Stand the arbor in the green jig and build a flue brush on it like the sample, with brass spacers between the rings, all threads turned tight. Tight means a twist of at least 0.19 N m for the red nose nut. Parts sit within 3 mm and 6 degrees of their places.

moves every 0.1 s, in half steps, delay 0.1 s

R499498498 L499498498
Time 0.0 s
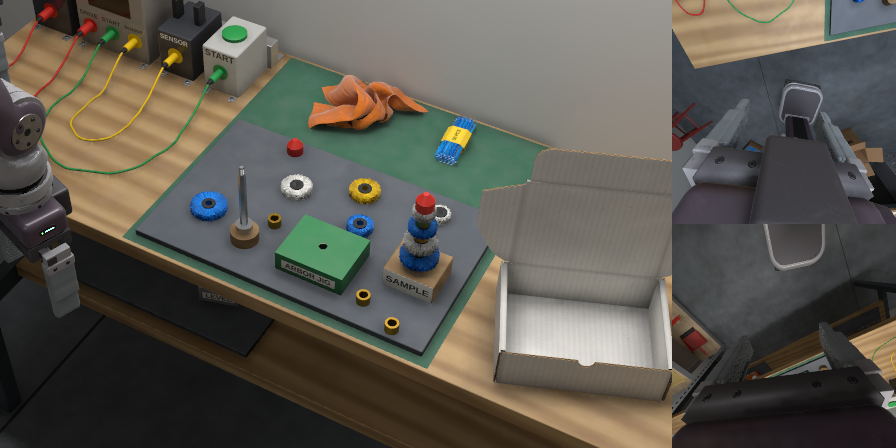C546 R427738451500600500434500575094e402625416 L389737543499600500567500426094e355635502

B503499503
B511498512
B522496525
B533495538
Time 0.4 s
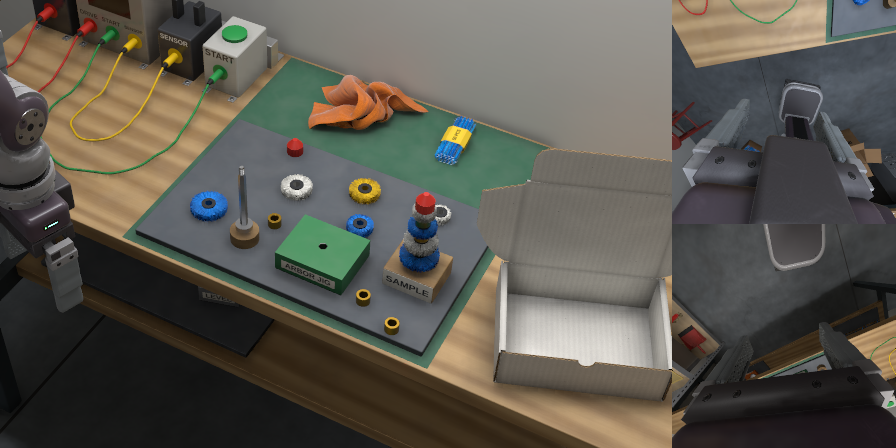C546 R428737453501600500432500573094e403626418 L388737545500600500568500427094e355635504

B543494548
B551493557
B557492564
B561492568
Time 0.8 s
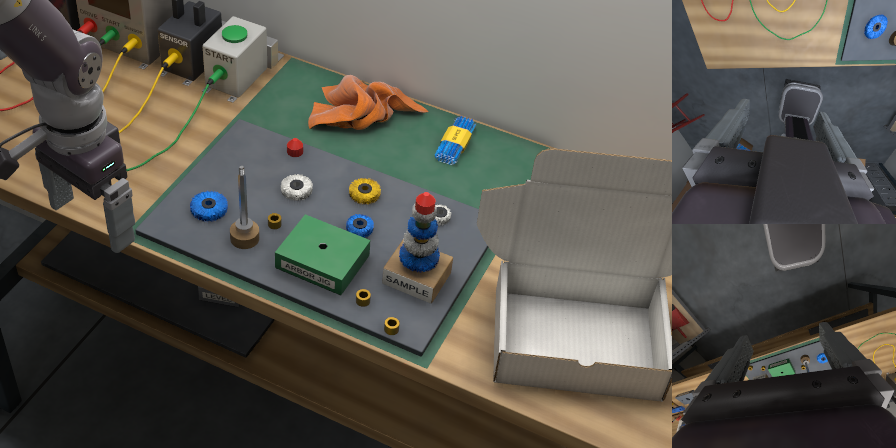C546 R439738477500600500422500562094e418626436 L386737562499600499579500438094e358635514

B562492569
B561492569
B559492567
B554492561
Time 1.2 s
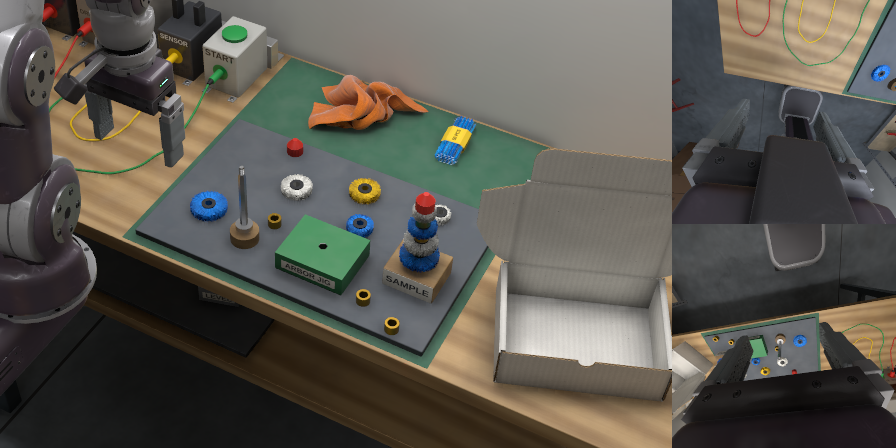C546 R448738512500600500411500545094e435626467 L378737584499600499590500456094e361635531

B547493553
B539494544
B530495534
B519497521
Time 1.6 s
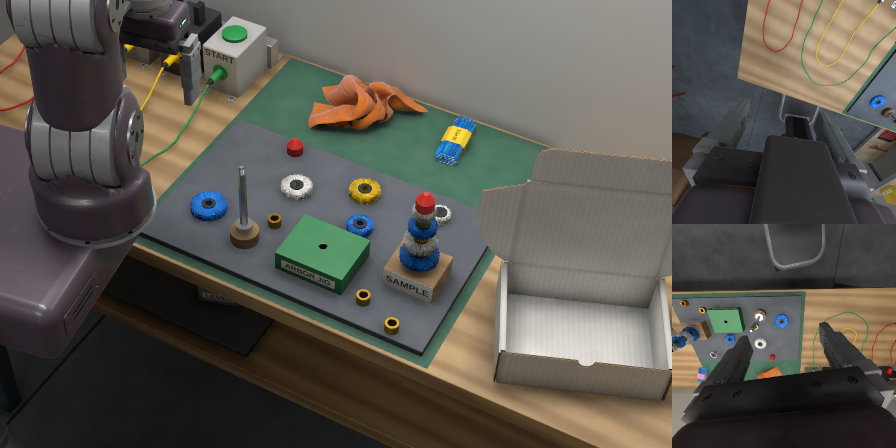C546 R449738538500600500405500531094e443625492 L369737598500600499595500470094e360635544

hold
hold
hold
hold
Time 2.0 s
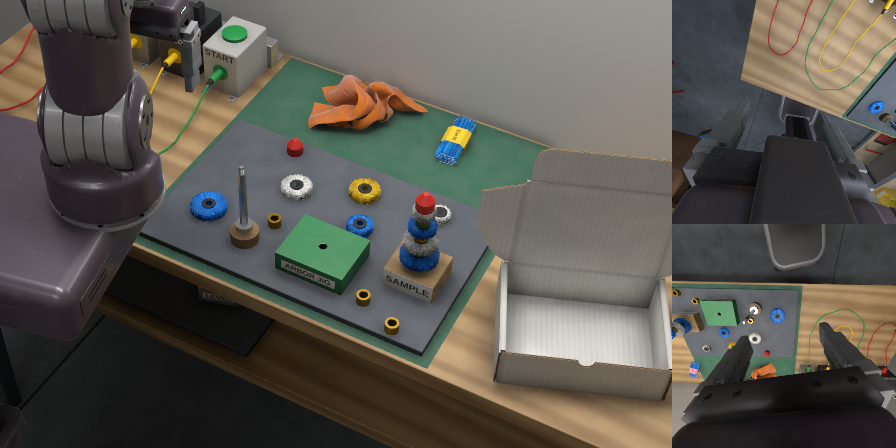C546 R448737541500600500404500529094e445625498 L367737600500600499596500472094e359635547

hold
hold
hold
hold
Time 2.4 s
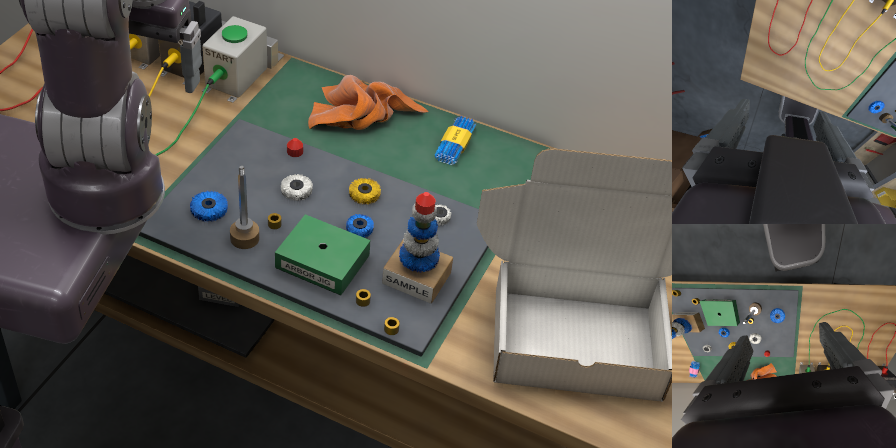C546 R449738542500600500404500529094e445626499 L367737600500600499596500472094e359635547

hold
hold
R516510497496494501466
R531524498492488503500
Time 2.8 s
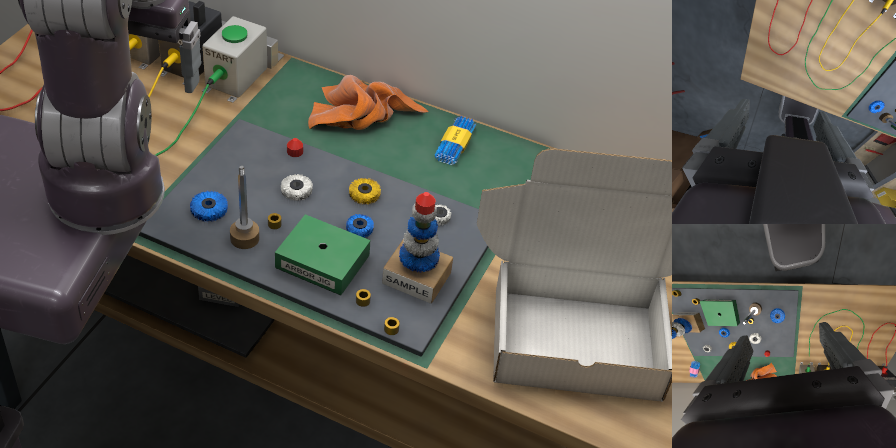C546 R449738541500600500404500528094e445625499 L367737600500600499596500472094e359635547

R539532497488480502500
R540534492486474503500
R537534491484472502500
R535532492483472500500
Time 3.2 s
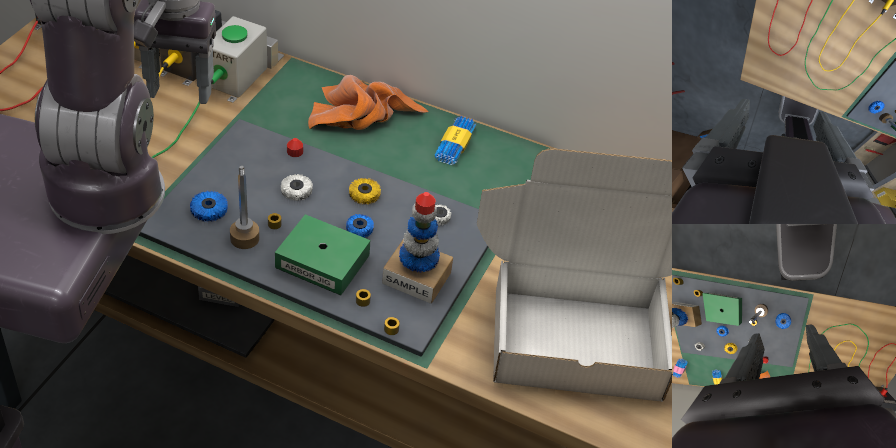C546 R457745541498599490401499513060e449629507 L367737600500600499596500472094e359635547

R533530493483470500500
R530530494483470500500
R528530495482470498500
R528530495482472496500
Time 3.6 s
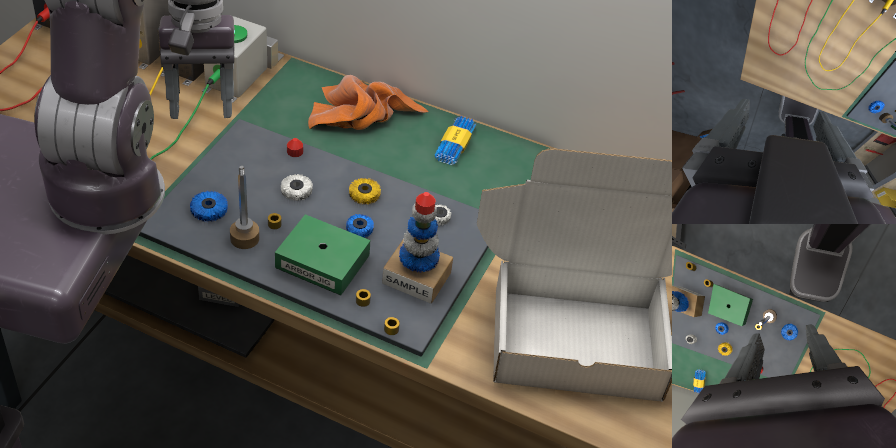C546 R464752540502597477400499490060e453636517 L367737600500600499596500472094e359635547

R526530495483472495500
R526534495483470493500
R526538495483470493500
R523540494485472493500
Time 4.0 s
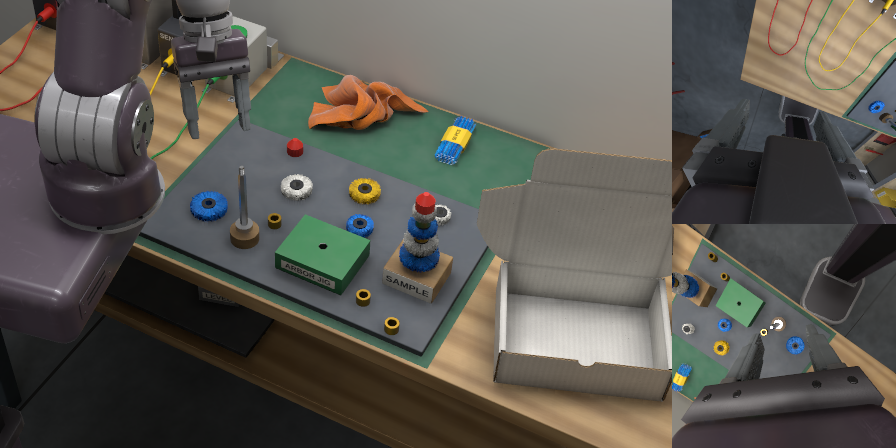C546 R470759539511593465405500469060e455644526 L367737600500600499596500472094e359635547

R521544495485472493500
R518546496487474492500
R514544497491480493500
R506536498494486496500
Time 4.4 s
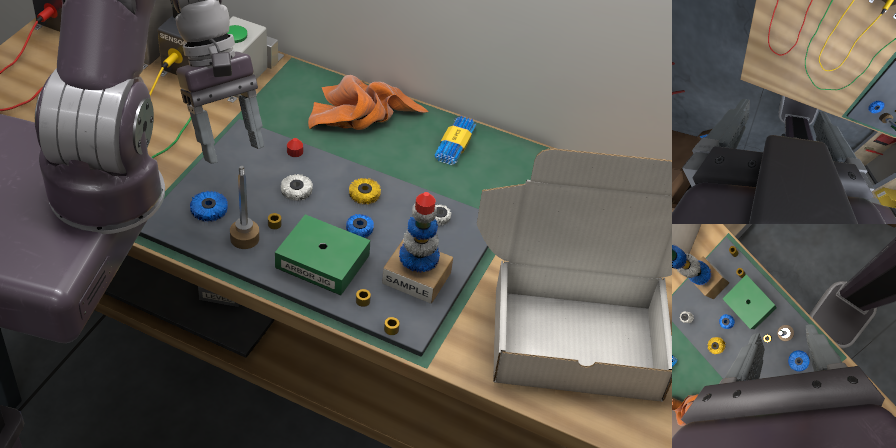C546 R474769539523588458413500451060e455654535 L367737600500600499596500472094e359635547

R501520497
hold
hold
hold
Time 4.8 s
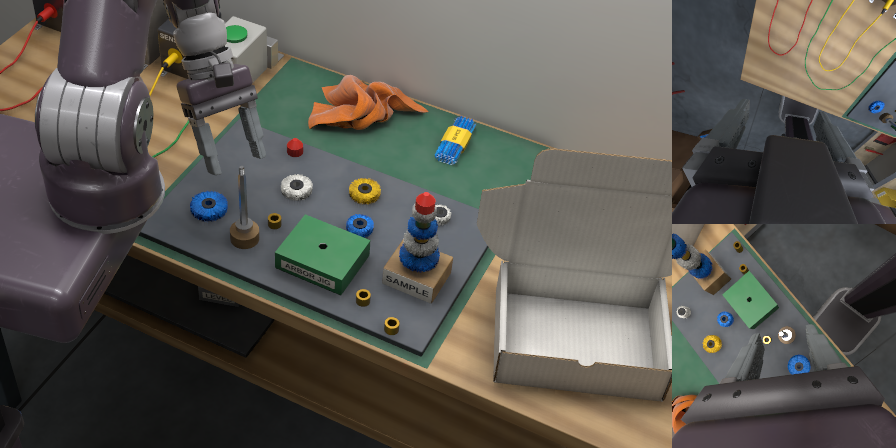C546 R475773539526587457415500448060e454659538 L367737600500600499596500472094e359635547

hold
hold
R501496497
hold
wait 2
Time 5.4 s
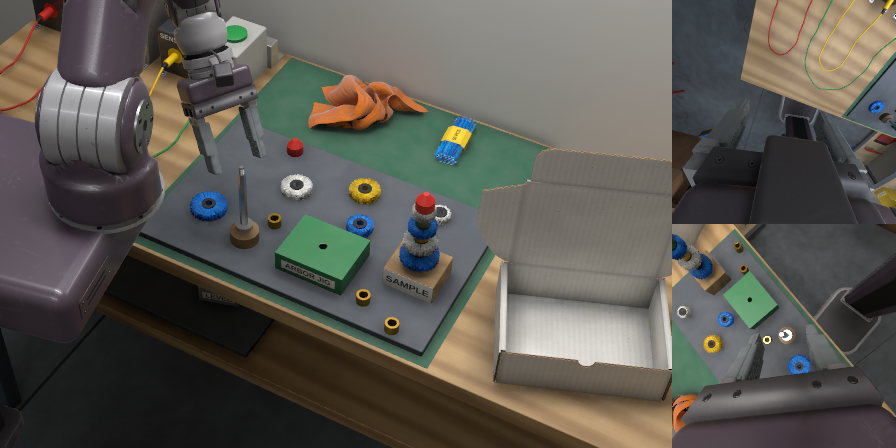C546 R475773539526587458415500448060e454658538 L367737600500600499596500472094e359635547

R499518496500500500470
R501540496
R501564496
R501578497
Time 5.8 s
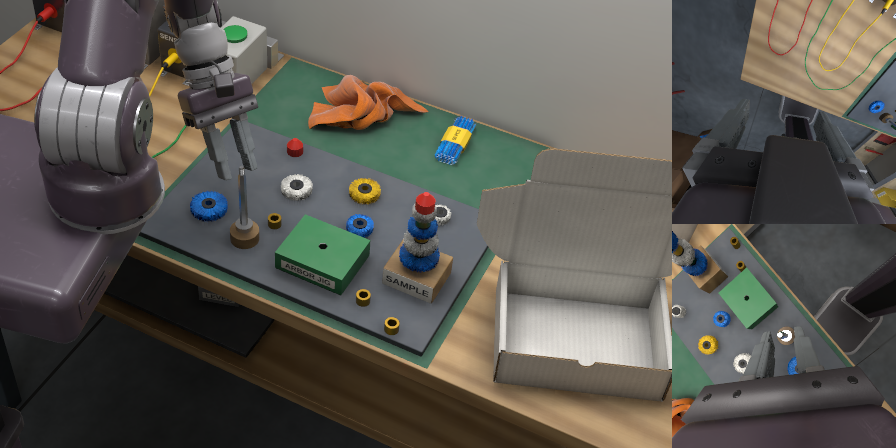C546 R475778538526587457415500448030e455662540 L367737600500600499596500472094e359635547

R501576497
R499568498
R499552496
R499534498
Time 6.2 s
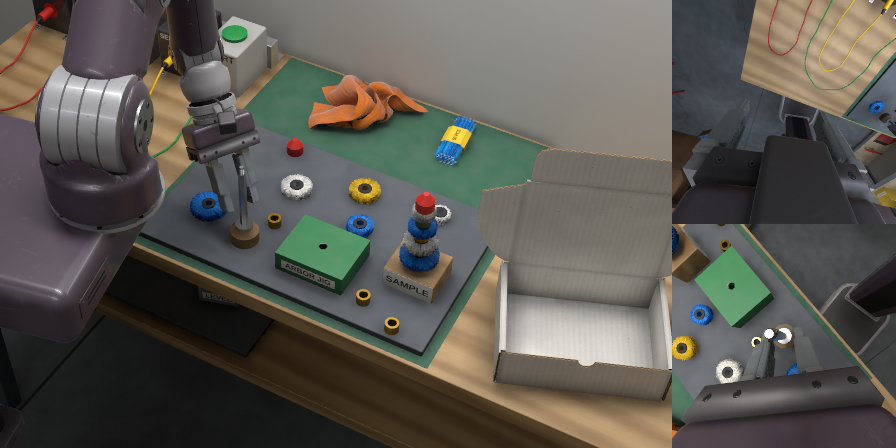C546 R475794538526586457415499448030e456676545 L367737600500600499596500472094e359635547

R499516498502500499500
hold
hold
hold
R502498499500500500470
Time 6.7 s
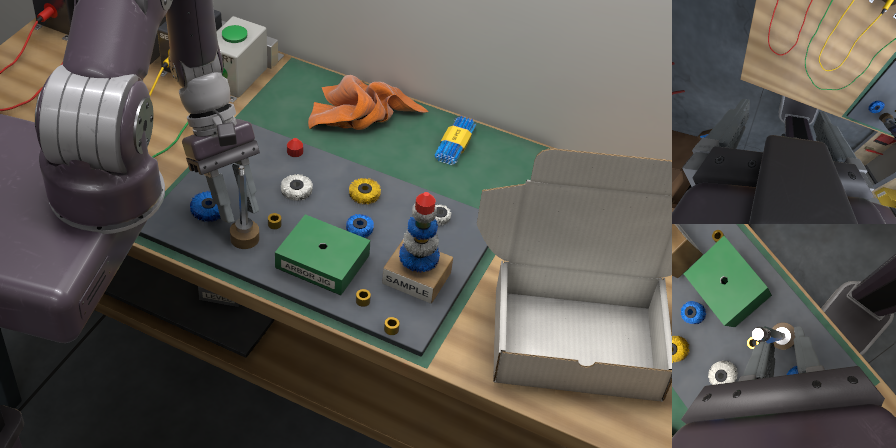C546 R475798538526587457415500448030e456681546 L367737600500600499596500472094e359635547

R502496499
R499482498
R499464496
R499450496
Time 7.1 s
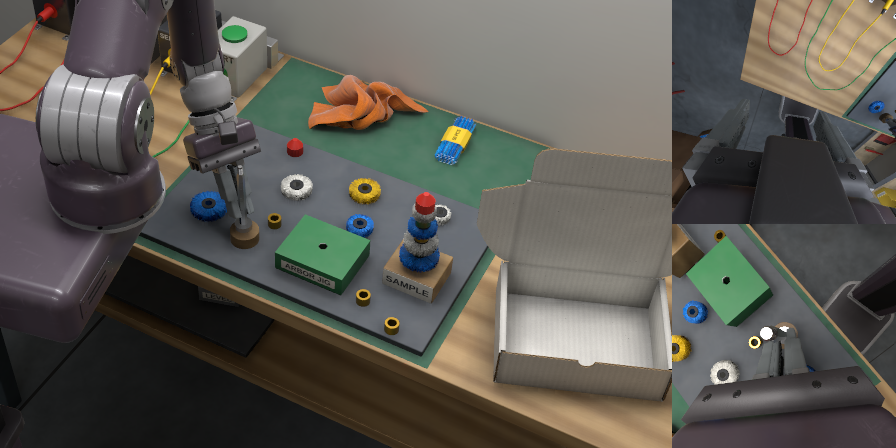C546 R475797539526587457415500448010e456679546 L367737600499600499596500472094e359635547

R502446495
R518452491
R535462486
R558478478
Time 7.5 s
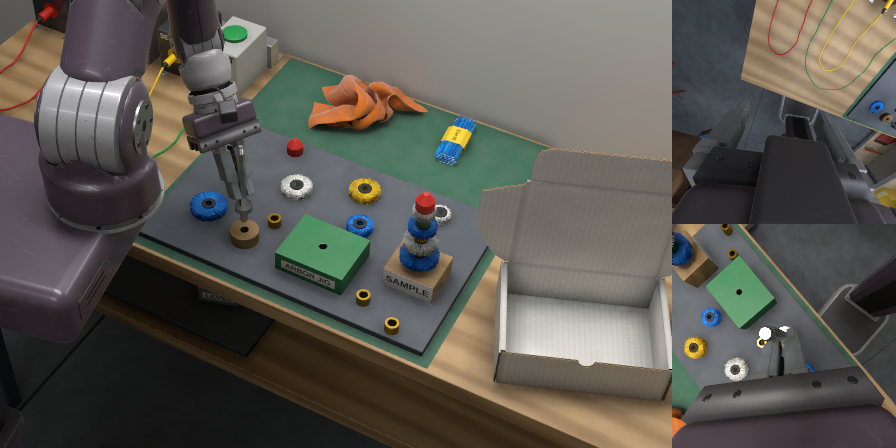C546 R477786538526587458415500448010e457670543 L367737600500600499596500472094e359635547

R577492471
R585498466
R587498465
R572502470
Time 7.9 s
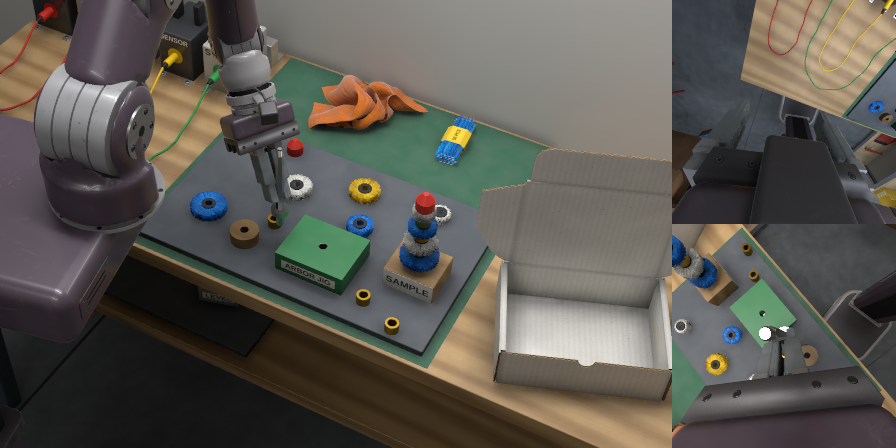C546 R492784532525587457415499448009e468667538 L367737600500600499596500472094e359635547

R555506476
R533514486
R513522493
R501516497
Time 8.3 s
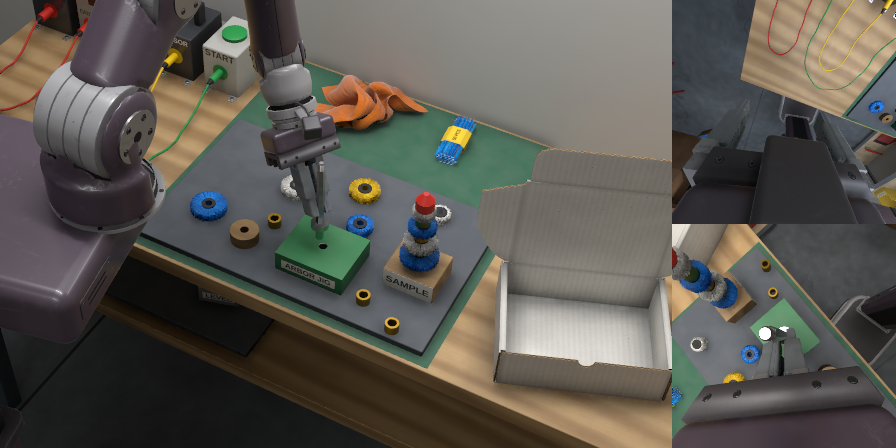C546 R504785527526587457415500448009e478669534 L367737600500600499596500472094e359635547

hold
hold
hold
R499498498
hold
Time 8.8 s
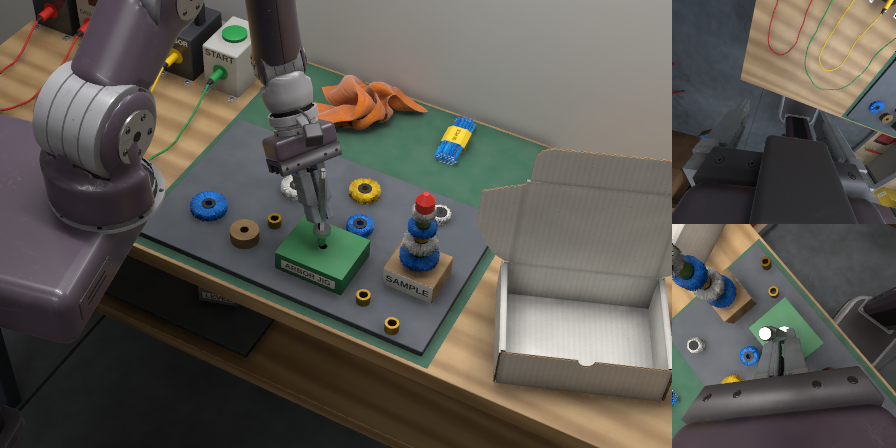C546 R504788527526587457415500448009e478671535 L367737600500600499596500472094e359635547

R502502499
R504504499502500499500
R501506497
R499508498
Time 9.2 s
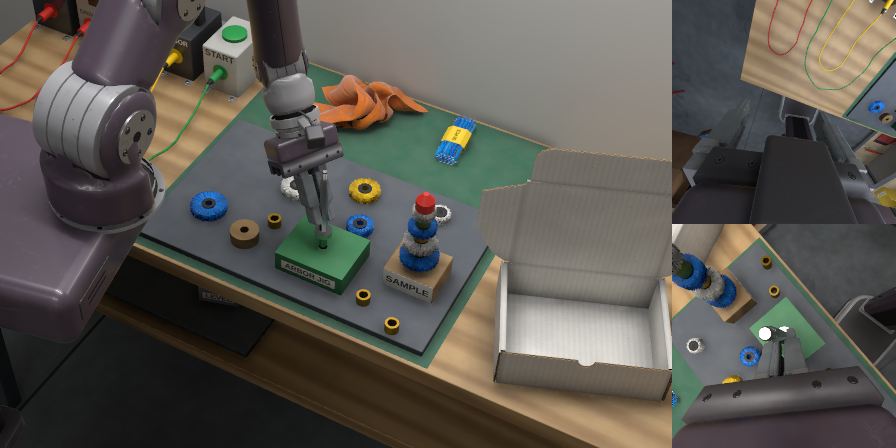C546 R505789527526587458415500448009e479672535 L367737600500600499596500472094e359635547

R499510498
R499510498
R499510498
R499510498
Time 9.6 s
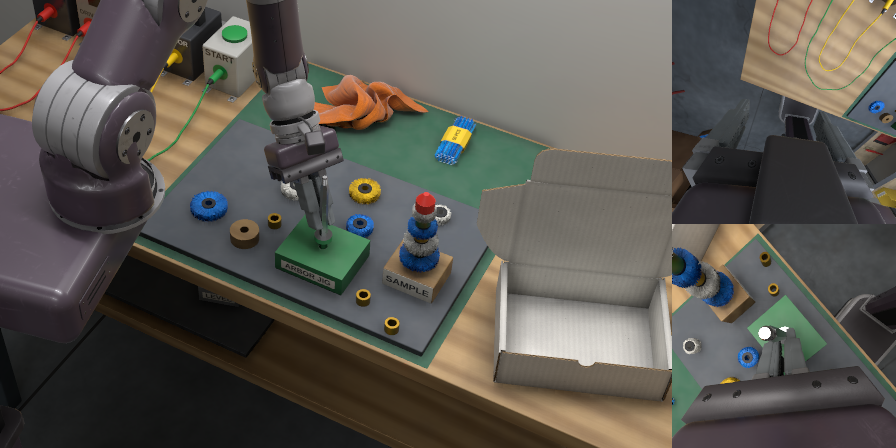C546 R505791527526587458415500448009e479674535 L367737600500600499596500472094e359635547

R499510498
R499508498
R499508498
R499510498
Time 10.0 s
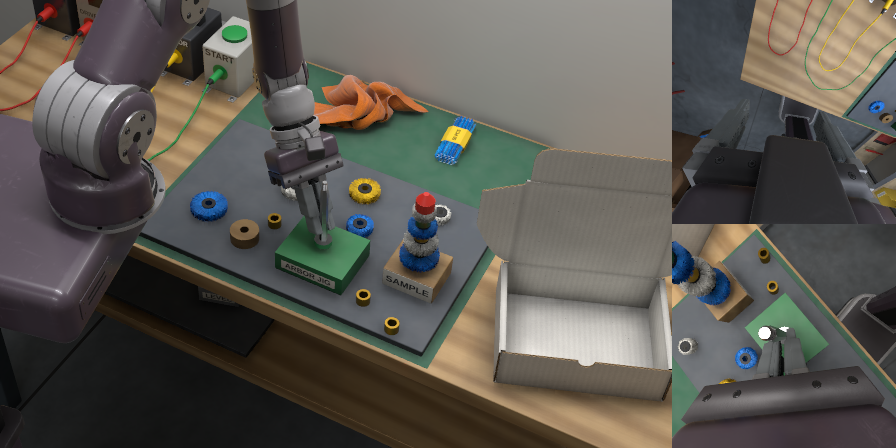C546 R505793527526587458415500448009e479676536 L367737600500600499596500472094e359635547

R499510498
R499510498
R499506498
R499498498
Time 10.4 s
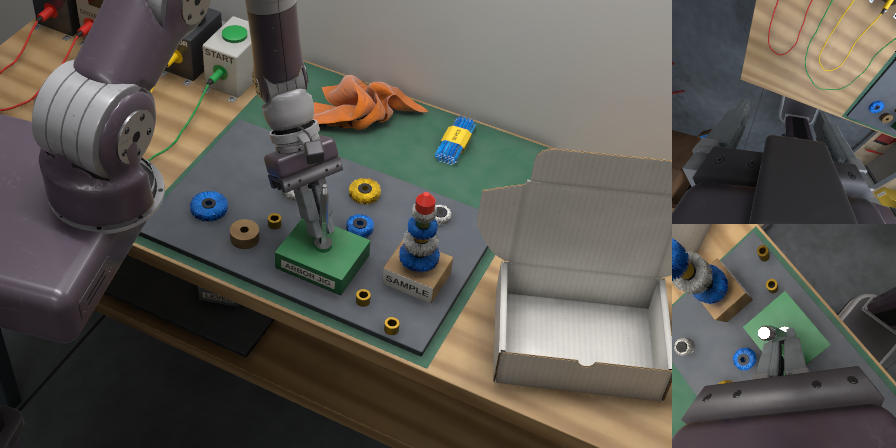C546 R505795527527587457415500448010e480678536 L367737600500600499596500472094e359635547

hold
hold
hold
hold
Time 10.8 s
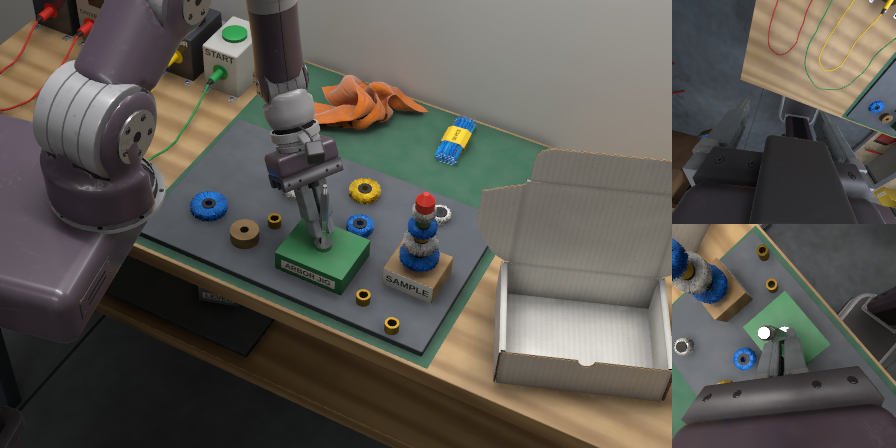C546 R505795527526587458415500448009e480678536 L367737600500600499596500472094e359635547

hold
R499498498500500500540
R499498498500500500540
R499498498500500500540
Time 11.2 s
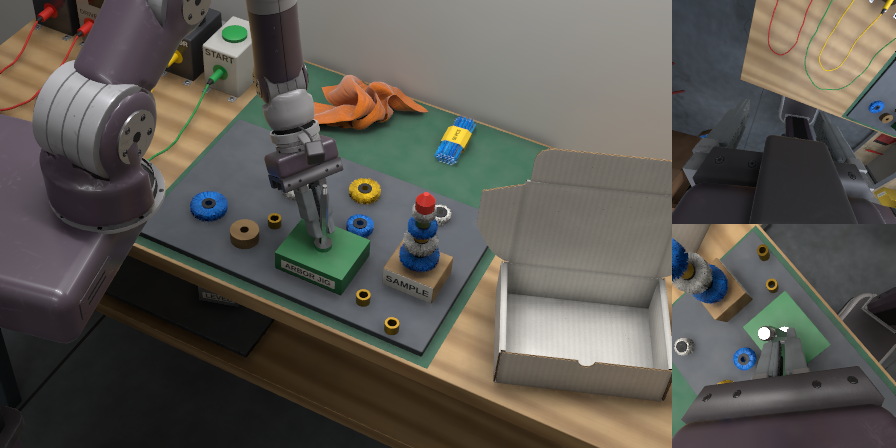C546 R505795527526587458415500448026e480678536 L367737600500600499596500472094e359635547

R499498498500500500531
hold
hold
R497490499
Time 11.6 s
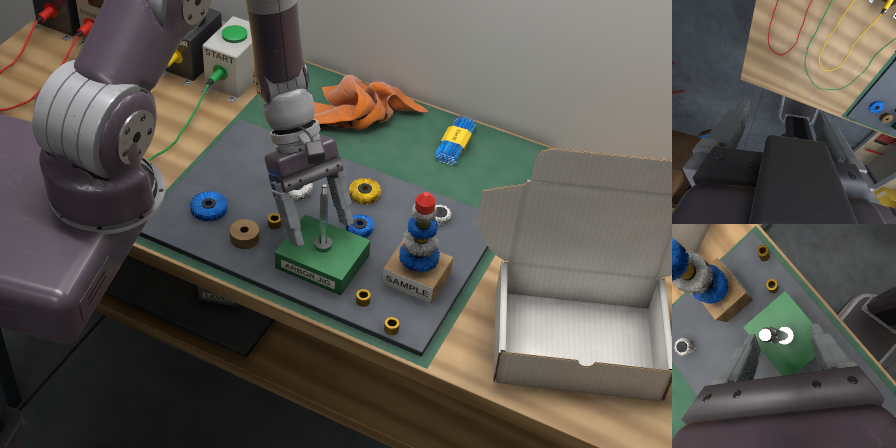C546 R505795527526587458415500448072e480678536 L367737600500600499596500472094e359635547

R497474499
R485466505500498500500
R465472516500496500500
R444484528498494501500
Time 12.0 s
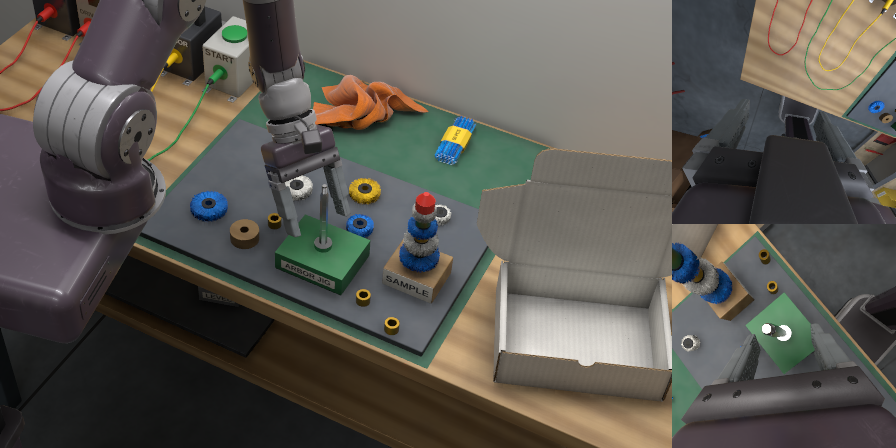C546 R503790528527587458415500447072e478674536 L367737600499600499596500472094e359635547

R427492538498490501500
R416496544500488500500
R412500546500486500500
R412506546501484502500
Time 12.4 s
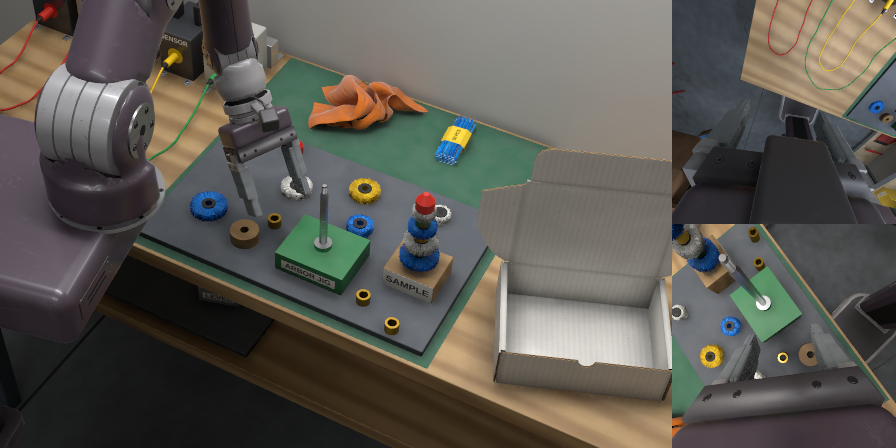C546 R487789537530586460420500440072e465672541 L367737600499600499596500472094e359635547

R414514545501484502500
R418520544501486502500
R423526540501488502500
R441530531501492502500
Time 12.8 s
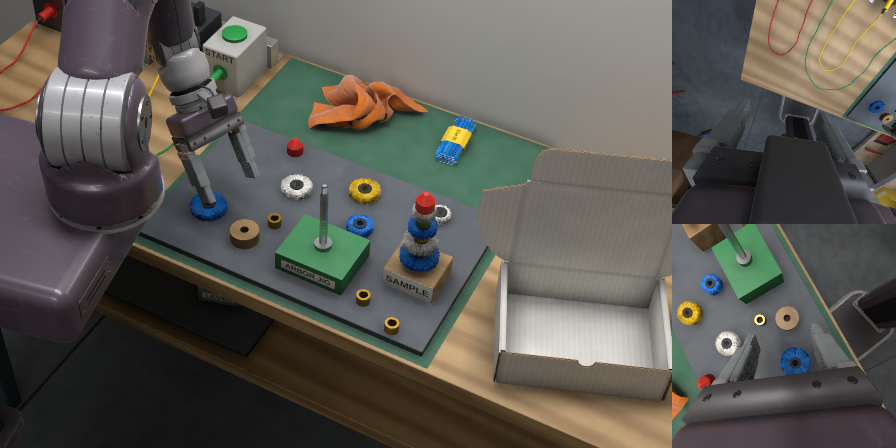C546 R469792547534586463427500432072e449676546 L367737600500600499596500472094e359635547

R462532520
R482526509501498502500
hold
R499502498
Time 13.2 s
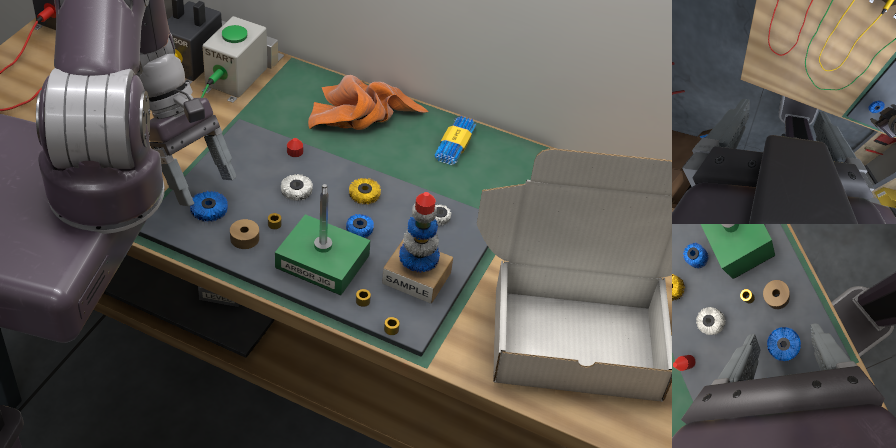C546 R462798551535586464429499430072e441683548 L367737600500600499596500472094e359635547

hold
hold
R503512501502500499496
R503524503
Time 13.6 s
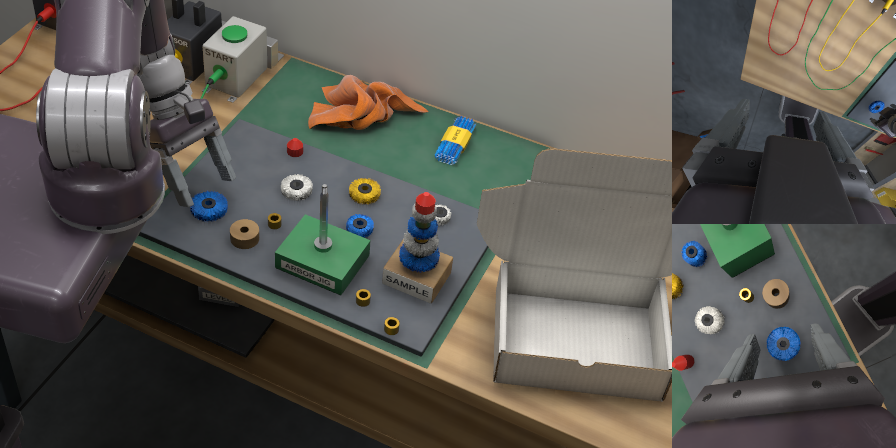C546 R462798551535587464429500429072e441683548 L367737600500600499596500472094e359635547

R505528502
R503528501
R502524499
R499520498
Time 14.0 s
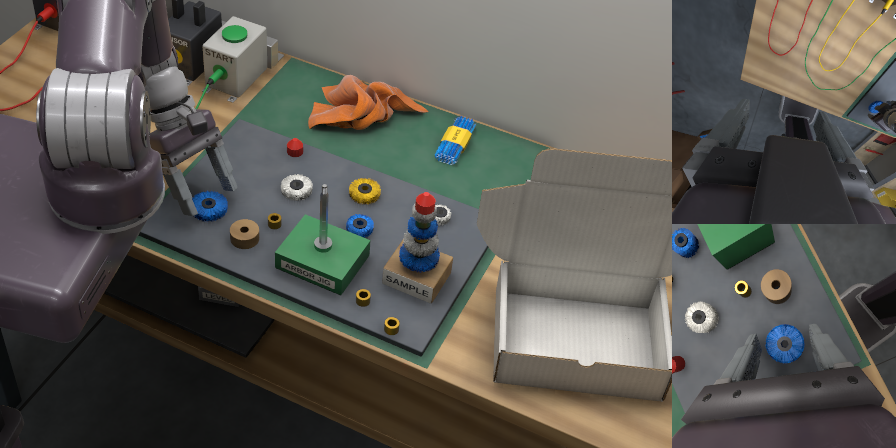C546 R463805552535587464429500430068e442688549 L367737600500600499596500472094e359635547

R501512497
hold
hold
R499498498
R499498498500500500480
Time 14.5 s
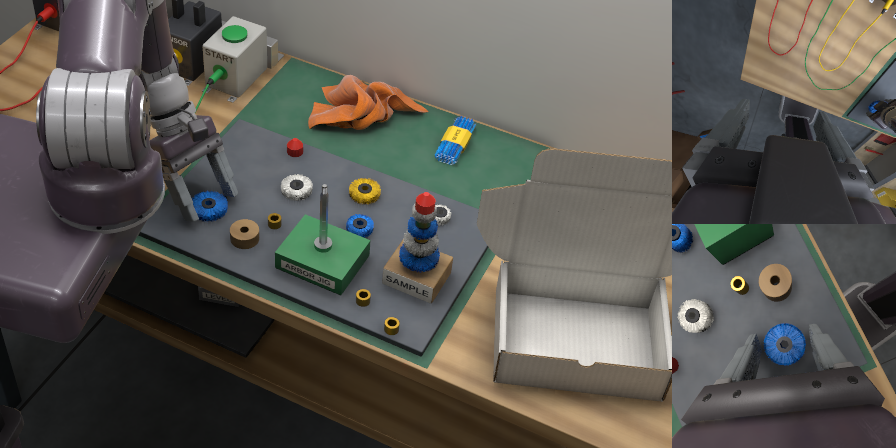C546 R463807552535587465429500430068e442691550 L367737600500600499596500472094e359635547

hold
hold
hold
R501494497
R503476497500498500500
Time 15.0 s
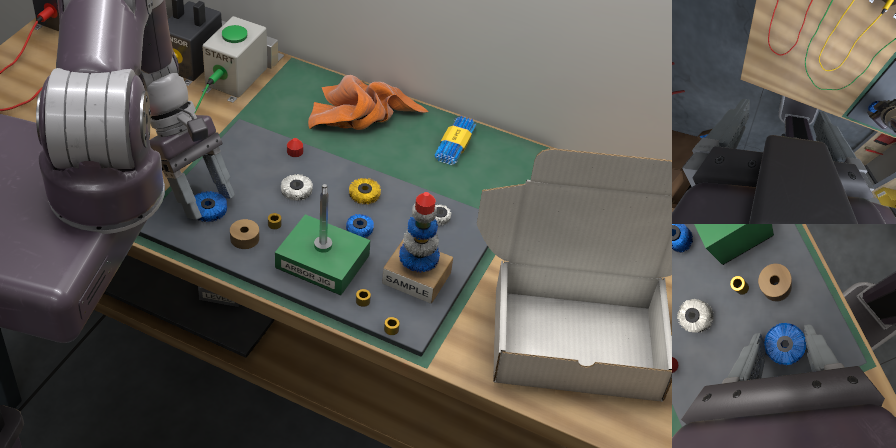C546 R463807552535587465429500430056e442691550 L367737600500600499596500472094e359635547

R508454493500496500504
R524432483500490500500
R541420473500484500500
R556418466500478500500
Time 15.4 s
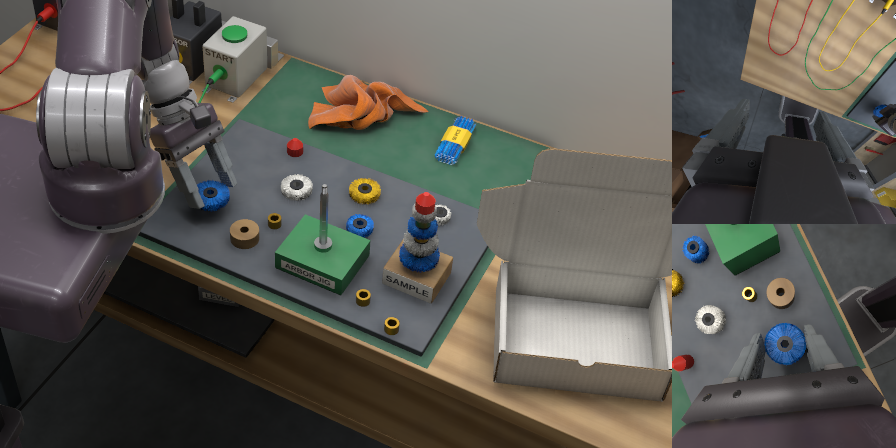C546 R465798550536587467432500427056e443682548 L367737600500600499596500472094e359635547

R563420461497472499500
R568422459497470499500
R570424458499468498500
R571430456499466498500
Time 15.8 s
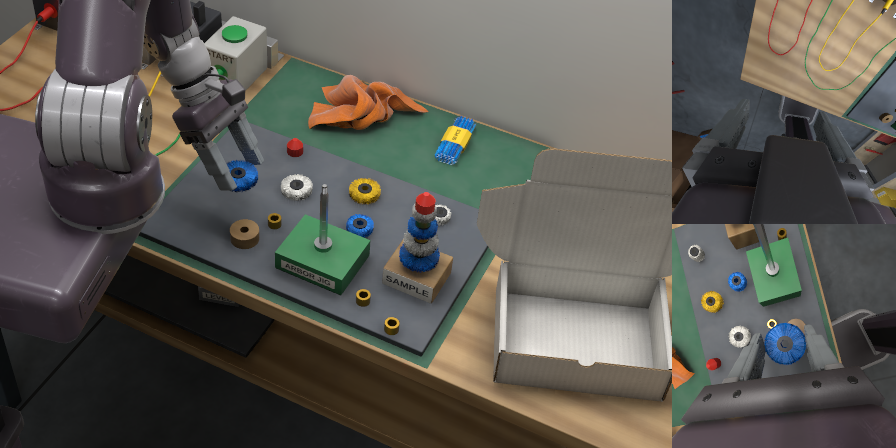C546 R478781543542587474447500415056e450664539 L367737600500600499596500472094e359635547

R575434453499466498500
R578440451499470498500
R578448451499472498500
R573464453499478498500
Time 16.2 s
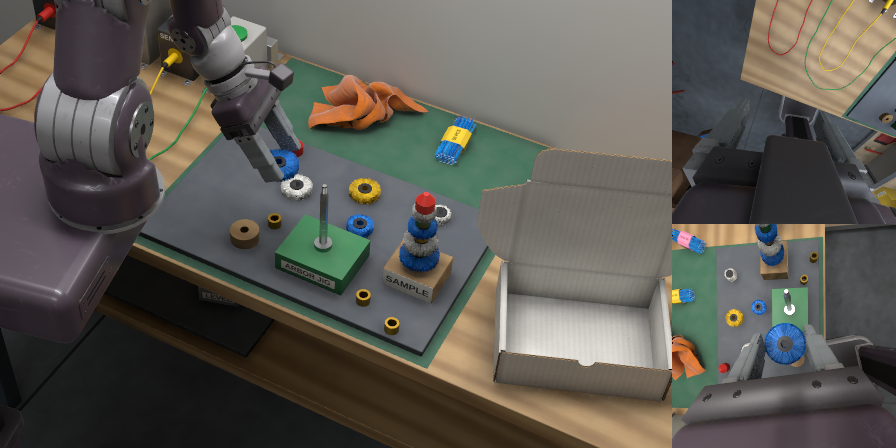C546 R493767534547587485469501405056e460650525 L367737600500600499596500472094e359635547

R561484462499484498500
R540508475499490498500
R521522486499494498500
R508518493
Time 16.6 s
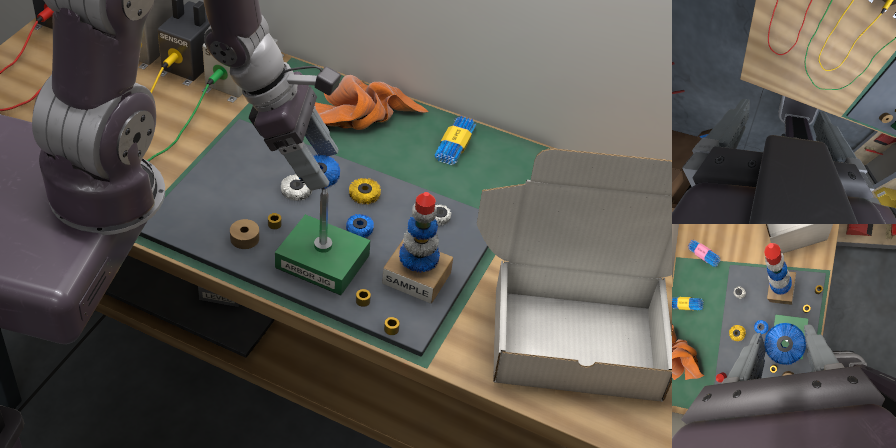C546 R506764526548587491482500402056e467647515 L367737600500600499596500472094e359635547

hold
hold
hold
R500506500
